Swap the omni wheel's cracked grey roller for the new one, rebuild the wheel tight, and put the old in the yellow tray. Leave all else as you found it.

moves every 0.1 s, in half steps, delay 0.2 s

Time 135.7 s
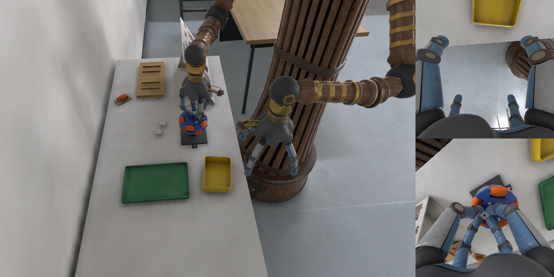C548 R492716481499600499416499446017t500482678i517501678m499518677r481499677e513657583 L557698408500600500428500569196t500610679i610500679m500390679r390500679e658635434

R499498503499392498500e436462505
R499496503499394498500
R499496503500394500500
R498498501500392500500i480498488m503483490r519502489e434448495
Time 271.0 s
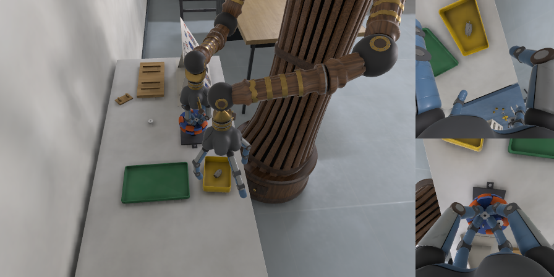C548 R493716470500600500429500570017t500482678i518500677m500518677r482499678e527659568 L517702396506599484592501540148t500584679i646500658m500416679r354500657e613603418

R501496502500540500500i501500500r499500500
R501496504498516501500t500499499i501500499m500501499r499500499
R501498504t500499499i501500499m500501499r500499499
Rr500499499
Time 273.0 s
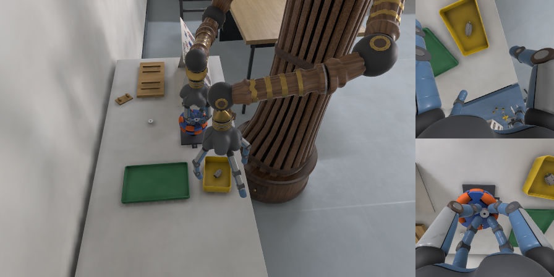C548 R493714469500600500456500410026t500477679i523500679m500523678r477500679e508652573 L517702396506599484592501540148t500584679i646500658m500416679r354500657e613603418

R501498504500392500500e448464498
R501496502501392497500
R499496503501394497500
R501498502499394498500e450456493
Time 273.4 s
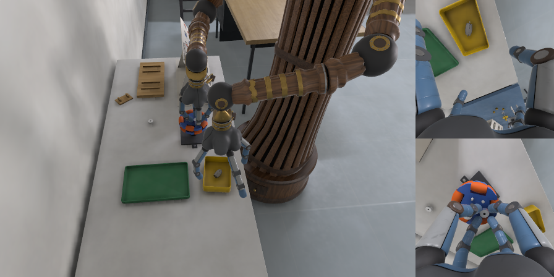C548 R493714470499600500527500404026t500477679i523500679m500523678r477500679e500647574 L517702396506599484592501540148t500584679i646500658m500416679r354500657e613603418

R501498502500394500500
R501498502500396500500
R503498501499398498500
R501496502499398498500
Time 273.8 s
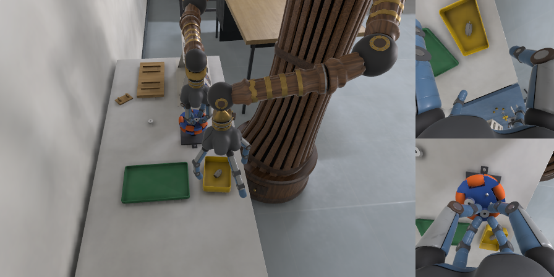C548 R493714470499600500589501455026t500477679i523500679m500523678r477500679e489637574 L517701396506599484592501540148t500584679i646500658m500416679r354500657e613603418

R501496502499398498500e461452482
R501498502500398500500
R501500502500400500500
R503504501501402497500
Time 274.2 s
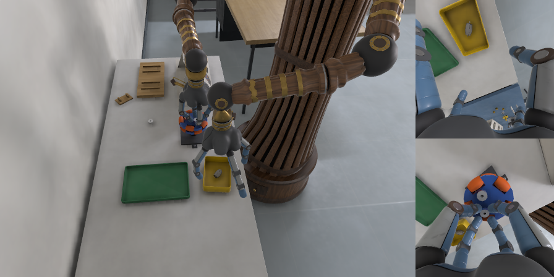C548 R493714470499600500591500542026t500477679i523500679m500523678r477500679e478625572 L517702396506599484592501540148t500584679i646500658m500416679r354500657e613603418

R501506502501412497500t500505500i495500500m500496500r504500500
R501504502500430500500
R501502502498452501500t500505500i495499500m500496500r505500500
R501500502499478498500t500503498i497499498m500497498r503500498
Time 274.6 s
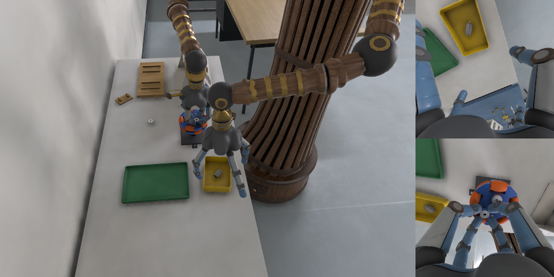C548 R493716470500600501541499591023t500479679i521501679m500521679r479500679e474618569 L517701396506599484592501540148t500584679i646500658m500416679r354500657e613603418

Rt500508495i489500493m500489494r512500493
Rt500513492i481500488m500482489r519500488
Rt500514492i480500488m500480488r520500488
R503496503498520501500e502502495
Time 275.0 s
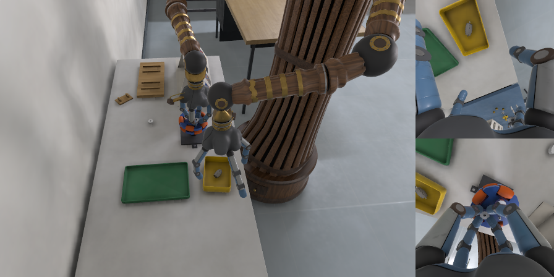C548 R493716470500600500526500596019t500481679i519500678m500519678r481500678e473617568 L517701396506599484592501540148t500584679i646500658m500416679r354500657e613603418

R503496503498558501500
R503496501500588500500
R503496501500600500500m499482489
R503496501501602502500
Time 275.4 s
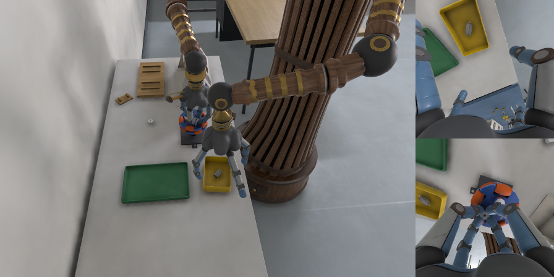C548 R493716470500600500554500584017t500482678i518500678m501518677r482500678e475621570 L517702396506599484592501540148t500584679i646500658m500416679r354500657e613603418

R503496501501602502500
R503496501500604500500
R503496501500604500500e534538500
R503496501501602502500
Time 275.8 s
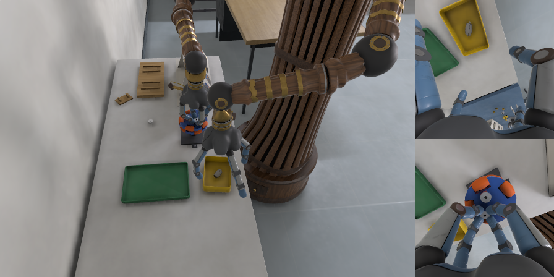C548 R493716470500600500598500521017t500482678i518500678m501518677r482500678e483632573 L517701396506599484592501540148t500584679i646500658m500416679r354500657e613603418

R503496501501604502500
R503496501500606500500
R503496501500606500500
R503496501501608502500e542532493
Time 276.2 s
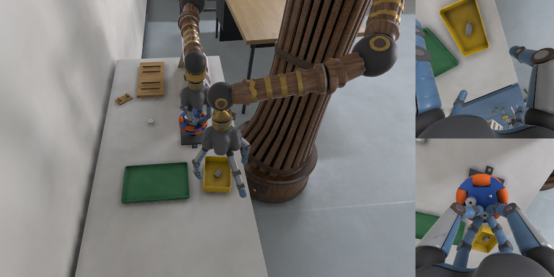C548 R493716470500600500582500443017t500482678i518500678m501518677r482501678e493641574 L517701396506599484592501540148t500584679i646500658m500416679r354500657e613603418

R503496501501608502500
R503496501499606503500i481502489r519498489
R501496502499606503500
R501496502500608500500e539520485
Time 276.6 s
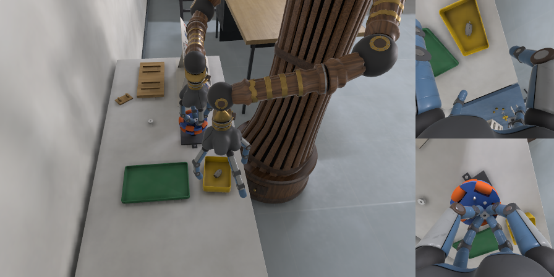C548 R493716470501600500513500401017t500482678i518500678m501518677r482500678e503649574 L517702396506599484592501540148t500584679i646500658m500416679r354500657e613603418

R503496501500606500500
R503496501501604502500
R501494502501602502500e531514486
R501494502499602503500
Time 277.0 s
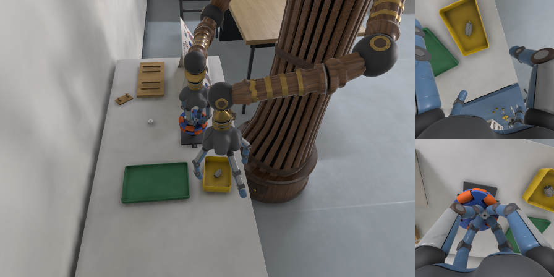C548 R493716470501600500436501424017t500482678i518500678m500518677r482500678e514655572 L517702396506599484592501540148t500584679i646500658m500416679r354500657e613603418

R501496502499602503500
R501496502501602502500e522506485
R501494502501600502500
R501496502499598503500
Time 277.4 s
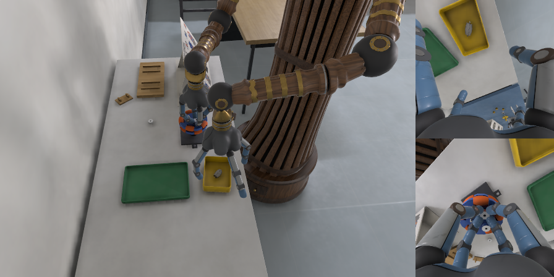C548 R493716470500600500400500493017t500482678i518500678m500518677r482500678e521658570 L517701396506599484592501540148t500584679i646500658m500416679r354500657e613603418

R501496504498598501500e517502489
R501494504498598501500
R501496504501592502500t500509495i487501493m499488494r513499493
R501494504501574502500t500502499i497500499m500497499r503500499
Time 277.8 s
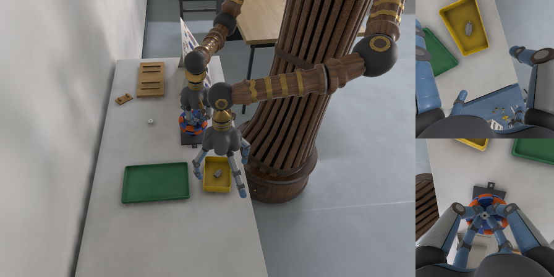C548 R493716469500600500423500564017t500482678i518500678m500518677r482500678e526659568 L517701395506599484592501540148t500584679i646500658m500416679r354500657e613603418

R501494504500552500500t500499500i501500500m500501500r499500500
R501496504500526500500t500499500i501500500m500501500r499500500
Rt500499499i501501499m500502499r498500499
Ri501501499
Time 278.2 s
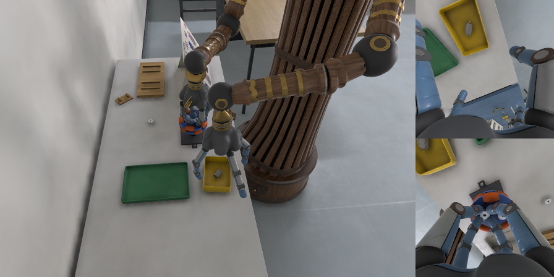C548 R493716470500600500464500593020t500480679i520500679m501520678r480500678e529660567 L517702396506599484592501540148t500584679i646500658m500416679r354500657e613603418

hold
R501496502500488500500m499500500r500499500
R503492501500450500500m500499500r501500500e478494499
R503488501500416500500e471492502
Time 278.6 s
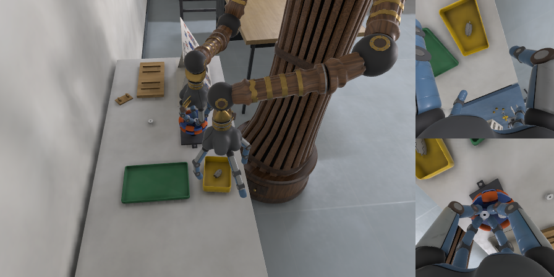C548 R493716470500600500462500592022t500479678i521501678m501521677r479500677e529660567 L517702396506599484592501539148t500584679i646500658m500416679r354500657e613603418

R499490503500404500500t500499500e471490502
R499494503499402498500m500500501r499500500e471488502
R501498502499400498500t500498501i501499501m500502501r498500501
R501500502500398500500i502499501
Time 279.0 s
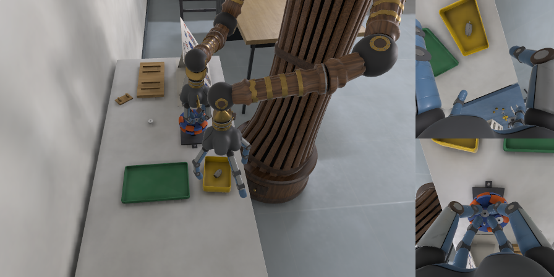C548 R493714469500600500411500545022t500479678i521501678m501520677r480500677e524659569 L517701396506599484592501540148t500584679i646500658m500416679r354500657e613603418

R499498503500398500500m499502501r498500501e463484503
R501498502500398500500
R501498502500398500500
R501498504501398497500e456480503
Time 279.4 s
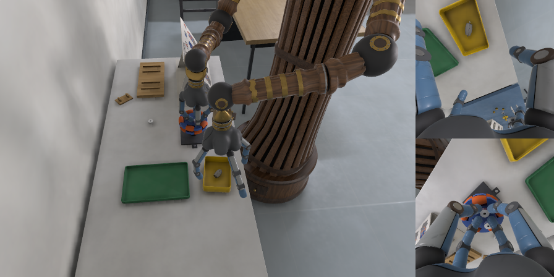C548 R493714469499600500403499478025t500477679i523500679m500522678r478500678e519657570 L517701396506599484592501540148t500584679i646500658m500416679r354500657e613603418

R501498504501398497500
R499498503500396500500e450472504
R501498502500394500500
R499498503500392500500
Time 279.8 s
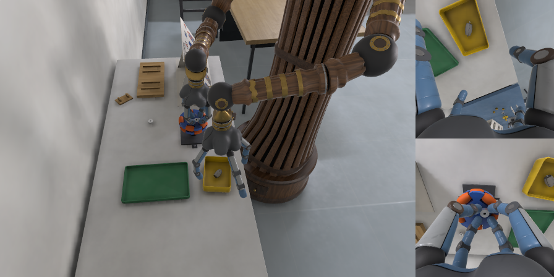C548 R493714469499600500457500409026t500477679i523500679m500523679r477500678e509652573 L517701396506599484592501540148t500584679i646500658m500416679r354500657e613603418

R501498502499392498500e446464499
R501496502501394497500
R499498503502394499500
R501498502500392500500
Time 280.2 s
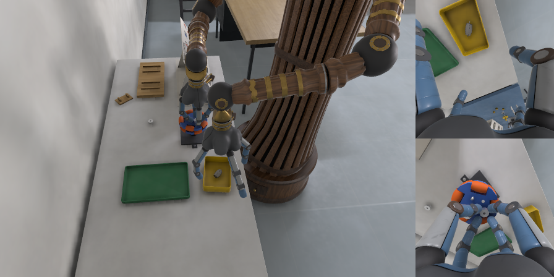C548 R493714470499600500539500408026t500477679i523500679m500523679r477500678e498645574 L517701396506599484592501540148t500584679i646500658m500416679r354500657e613603418

R503496501499392498500e448454492
R503496501499394498500
R499498503500394500500
R501498502500396500500
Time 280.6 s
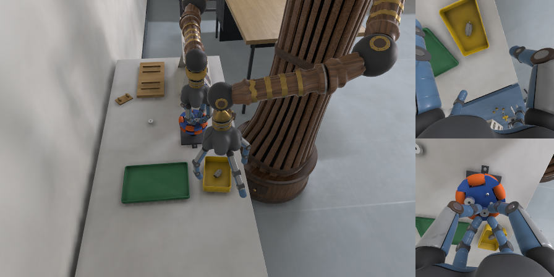C548 R493714469499600500594500467026t500477679i523500679m500523679r477500678e487636574 L517702396506599484592501540148t500584679i646500658m500416679r354500657e613603418

R501496502501398497500
R501496502501398497500e465450481
R501500502500400500500
R503504501500402500500
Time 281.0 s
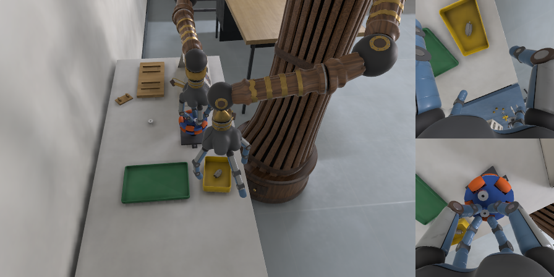C548 R493714470500600500589500546026t500477679i523500679m500523679r477500678e479626572 L517701396506599484592501540148t500584679i646500658m500416679r354500657e613603418

R503506501499406498500t500503500i497500500m500497500r503500500
R501504502499422498500t500505500i495500500m500495500r504500500
R501502502500444500500t500505500r504500500
R501500502500472500500t500501499i498500499m500497499r502500499
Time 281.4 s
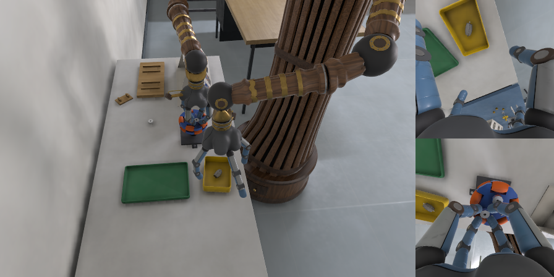C548 R493716470500600500539500592021t500480679i521500679m500521679r479500679e474618569 L517702396506599484592501540148t500584679i646500658m500416679r354500657e613603418

Rt500506496i491500495m501490494r510500495
Rt500512493i483500490m501482489r517500490
Rt500514492i480500488m501479487r520500488
R503498501500510500500m501480488
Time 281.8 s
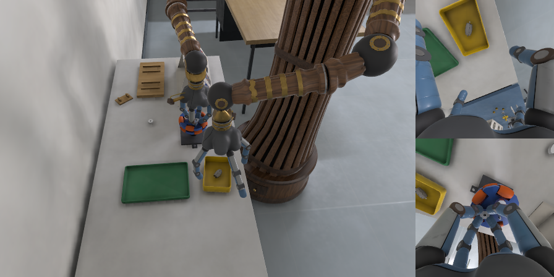C548 R493716470500600500527500596017t500482678i518500678m499518678r481500678e473617568 L517702396506599484592501540148t500584679i646500658m500416679r354500657e613603418

R503496501500548500500i482500489e509516501
R503496501498586501500
R501496502498600501500
R501496502500602500500
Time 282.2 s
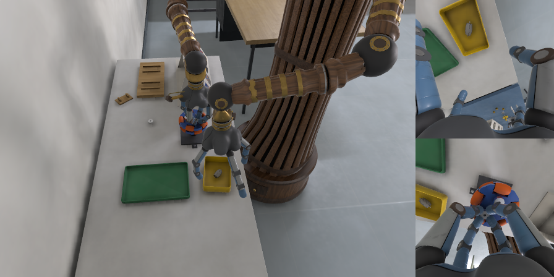C548 R493716470500600500559500581017t500482678i518499678m501518678r482501677e475621570 L517702396506599484592501540148t500584679i646500658m500416679r354500657e614603418

R503496501500604500500
R503496501500604500500m499481489e533538503
R503496501500602500500
R503496501501602502500
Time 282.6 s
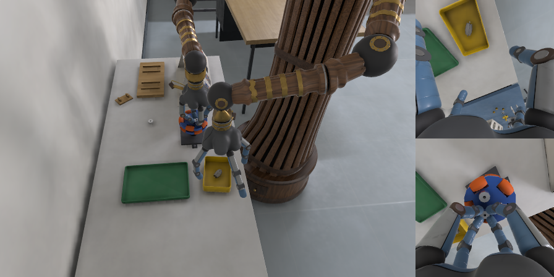C548 R493716470501600500599499514017t500482678i518499678m501518678r482501677e482631573 L517701396506599484592501540148t500584679i646500658m500416679r354500657e614603418

R503496501501604502500
R503496501501606502500
R503496501498606501500e541536495
R503496501498606501500i481502489m498481489r518498490
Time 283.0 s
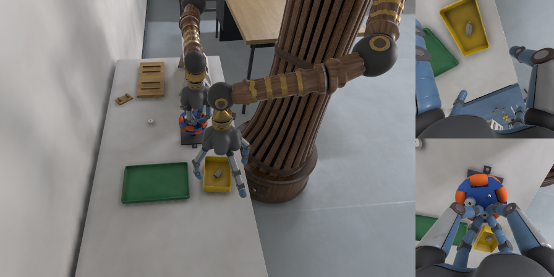C548 R493716470500600500578500438017t500482678i518499678m501518678r482501677e492641574 L517701396506599484592501540148t500584679i646500658m500416679r354500657e613603418

R503496501501608502500
R503496501501608502500
R503496501501606502500e543524488
R503496501500606500500
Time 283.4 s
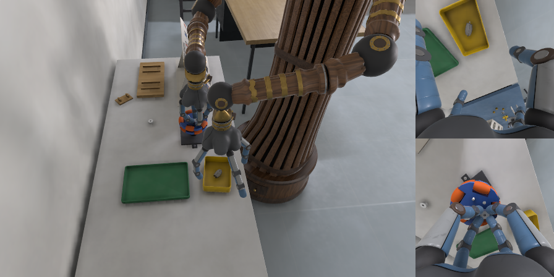C548 R493716470500600500506500400017t500482678i518500678m500518678r482500678e503649574 L517701396506599484592501540148t500584679i646500658m500416679r354500657e613603418

R501496502498606501500
R501496502499604503500e534516488
R503496501501602502500
R501496502500602500500
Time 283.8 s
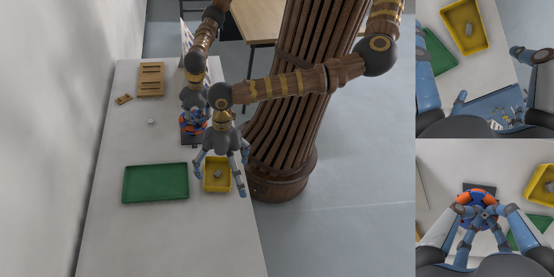C548 R493716470500600500431500428017t500482678i518500678m500518678r482500678e513654572 L517701396506599484592501540148t500584679i646500658m500416679r354500657e613603418

R501496502500602500500
R501496502501602502500e523508487
R501496502499602503500
R501496502499600503500
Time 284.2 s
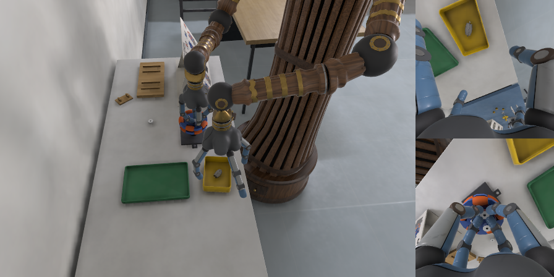C548 R493716469501600500400501499017t500482678i518500678m500518678r482500678e520658570 L517702396506599484592501540148t500584679i646500658m500416679r354500657e613603418

R503496501500598500500
R501496502500596500500e511500490
R501496504501594502500t500510495i486501492m499485492r514499492
R503496503501578502500t500503498i495500497m500495497r505500497
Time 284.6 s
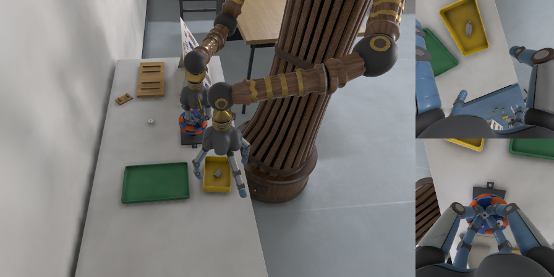C548 R493716469501600500427500569017t500482678i518500678m500518678r482500678e526659568 L517701396506599484592501540148t500584679i646500658m500416679r354500657e613603418

R503496501498558501500t500499500i501500500m500501500r499500500
R501496502498532501500t500499500i501500500m500501500r499500500
Rt500498500i501500500m499501500r498499500
hold
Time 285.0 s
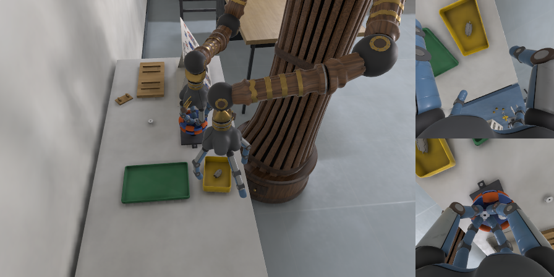C548 R493716469500600500465500594020t500480678i520500678m500520679r480500678e529660567 L517701396506599484592501540148t500584679i646500658m500416679r354500657e613603418

Ri501500499m500501499
R501498504500492500500
R503492503500458500500
R503488503500420500500t500499500i501500501e472490500
R501490502500404500500i501500501m500501501r499500500e465488502
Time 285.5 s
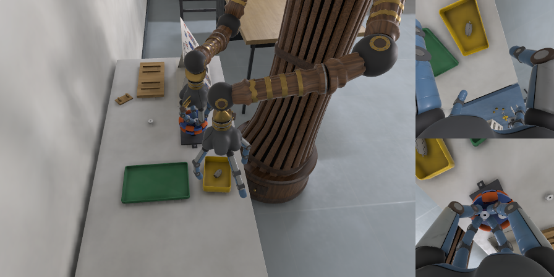C548 R493716470500600500459500591022t500479678i521500677m500521678r479500678e529660567 L517702396506599484592501540148t500584679i646500658m500416679r354500657e613603418

R497494503500400500500i501500501
R499498503502400499500t500499501i501500501m500501501
R501500504502400499500t500499501r499500501
R501498502500400500500i501500500m500501500e463484505
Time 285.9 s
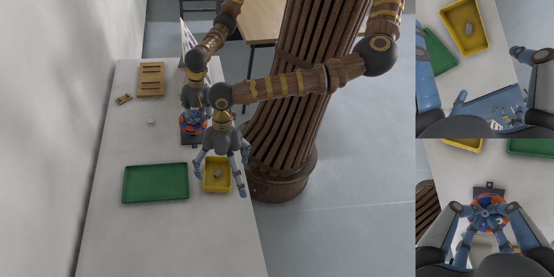C548 R493714469500600500412500548024t500478678i522500678m500522678r478500678e524659569 L517702396506599484592501540148t500584679i646500658m500416679r354500657e613603418

R501498502499400498500t500499500
R499498503499398498500
R501498502500396500500e458480503
R501498504500396500500
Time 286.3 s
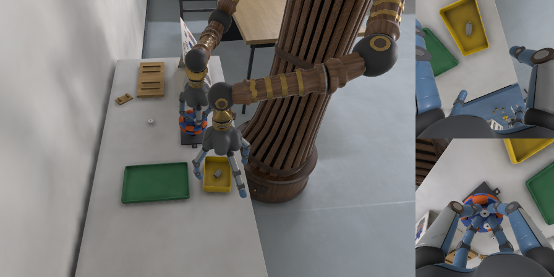C548 R493714469500600500407500463027t500477679i523500678m500523679r477500679e516656571 L517701396506599484592501540148t500584679i646500658m500416679r354500657e613603418

R500498504501394497500
R501498502501394497500e449470500
R501498502500396500500
R501498502500394500500
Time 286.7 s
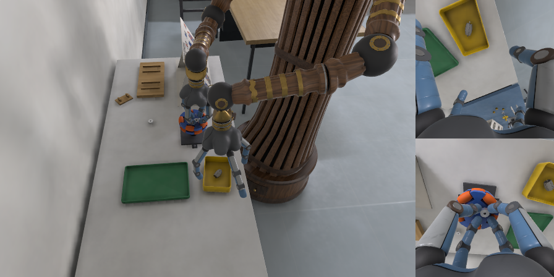C548 R493714470500600500464500407027t500477679i523500678m500523679r477500679e507651573 L517702396506599484592501540148t500584679i646500658m500416679r354500657e613603418

R501498502501394497500e445462497
R501496502501396497500
R501496502499396498500
R503498501499394498500e450454493
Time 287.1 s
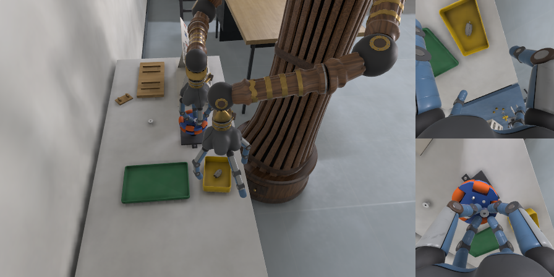C548 R493714470499600500544501410027t500477679i523500678m500523679r477500679e496644574 L517702396506599484592501540148t500584679i646500658m500416679r354500657e613603418

R501498502500394500500
R499496503500394500500
R501498502499394498500
R501498502499396498500
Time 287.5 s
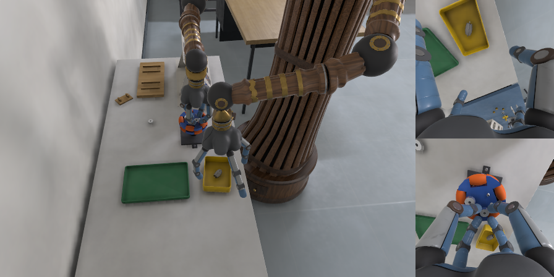C548 R493714470499600500596501471027t500477679i523500678m500523679r477500679e486634574 L517701396506599484592501540148t500584679i646500658m500416679r354500657e613603418

R501496502500398500500
R501498502500400500500e466450478
R501504502499400498500
R501506502499408498500t500505500i496500500m500496500r505500500
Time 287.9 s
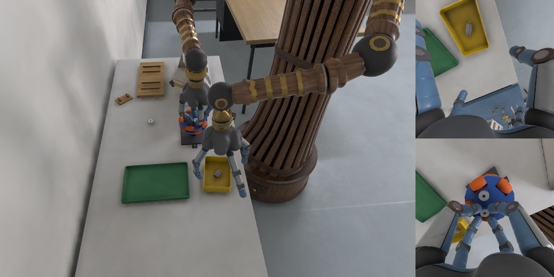C548 R493714470499600500587501550027t500477679i523500678m500523679r477500679e477624571 L517701396506599484592501540148t500584679i646500658m500416679r354500657e613603418

R503504501500426500500m500495500
R501502502500450500500t500505500i496500500r505500500
R501500502500476500500t500502499i498500499m500497499r504500498
Rt500507495i490500494m500490494r512501493
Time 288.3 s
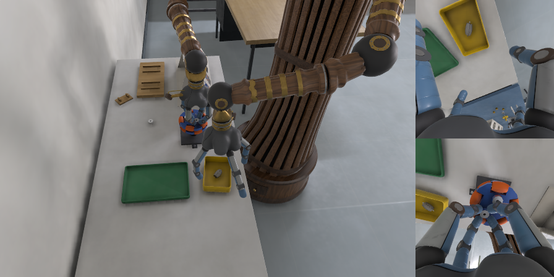C548 R493716470499600500540500592020t500480679i520500679m500520679r480500679e474617569 L517702396506599484592501540148t500584679i646500658m500416679r354500657e613603418

Rt500512492i483500490m501483489r519501488
Rt500509494i487500492m501487492r515501491
R501498502500518500500i488500493r514501492
R501496502500556500500t500508496
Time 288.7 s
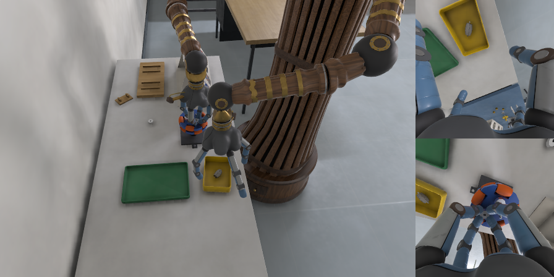C548 R493716470500600500534500594017t500482678i518500678m500518678r482499678e474617569 L517702396506599484592501540148t500584679i646500658m500416679r354500657e613603418

R501496504500588500500t500510495i485500492m499485491r517500490
R501498504500600500500t500512494i482500490m499482490r519499489e526540507
R501496502500602500500t500513493i482501489m499482489r520499488
R503496501500602500500
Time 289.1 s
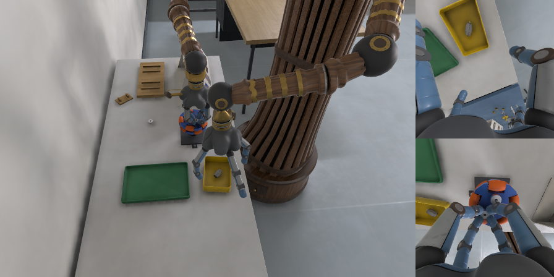C548 R493716470500600500575500567017t500482678i518499677m500518677r482500678e478625571 L517702396506599484592501540148t500584679i646500658m500416679r354500657e614603418

R503498503501600502500t500512493
R503496503501602502500
R503496501501604502500e539538501
R503496501501606502500
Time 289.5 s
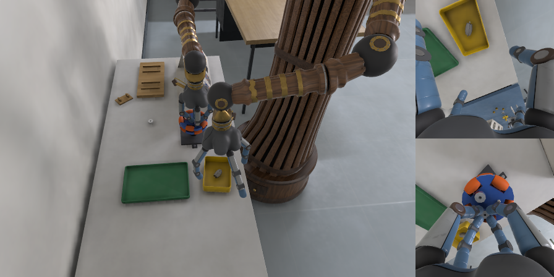C548 R493716470500600500600500504017t500482678i518500677m500518677r482500678e484632573 L517701396506599484592501540148t500584679i646500658m500416679r354500657e614603418

R503496503500606500500
R503496503498606501500
R503496501501606502500e542530493
R503496501501604502500
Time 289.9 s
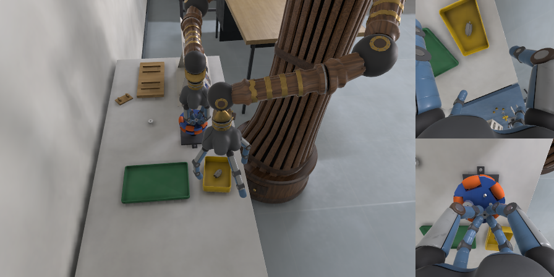C548 R493716470501600500563500422016t500482678i518500677m500518677r482500678e497645575 L517702396506599484592501540148t500584679i646500658m500416679r354500657e613603418

R503496501501604502500
R503496501501606502500e543524488
R503496501499606503500
R503496501499606503500
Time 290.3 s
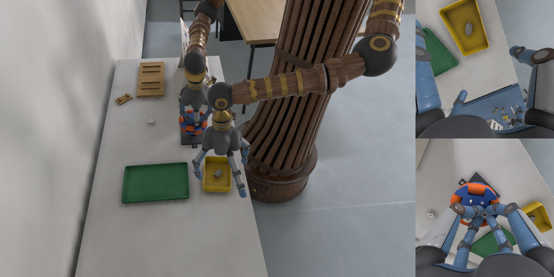C548 R493716470501600500486501401016t500482678i518500677m500518677r482500678e507651573 L517701396506599484592501540148t500584679i646500658m500416679r354500657e613603418

R503496501500604500500i482501490m498482490r520498488e533514486
R503496501500602500500
R503496501499602503500
R503496501499602503500e525510487
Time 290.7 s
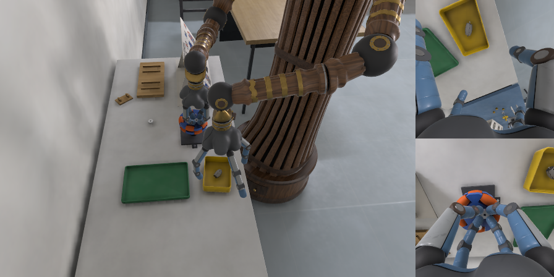C548 R493716470501600500418501443016t500482678i518500677m500518677r482500678e516656571 L517701396506599484592501540148t500584679i646500658m500416679r354500657e613603418

R501496502501600502500
R501496502500600500500
R501496502498600501500
R503496501499600503500e515502488
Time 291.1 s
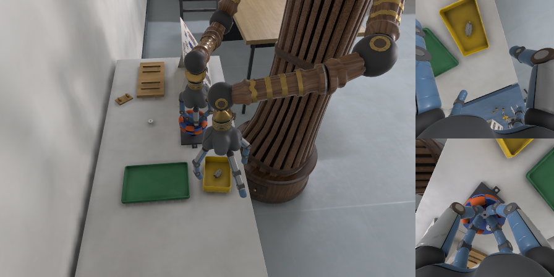C548 R493716470500600501402500518016t500482678i518499677m500518677r482500678e523658569 L517702396506599484592501540148t500584679i646500658m500416679r354500657e613603418

R503496501501600502500
R501496502500588500500
R501498502500570500500i482505489m494482489r520495488
R501498502501544502500m492482489r519493488
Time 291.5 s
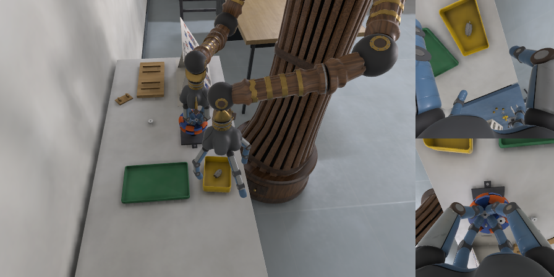C548 R493716470500600500441500581016t500482678i518497677m503518678r483503678e528660568 L517701396506599484592501540148t500584679i646500658m500416679r354500657e613603418

hold
R499498503500504500500i482508489m490482489r519491488
hold
Ri482506490m493483490r518493489
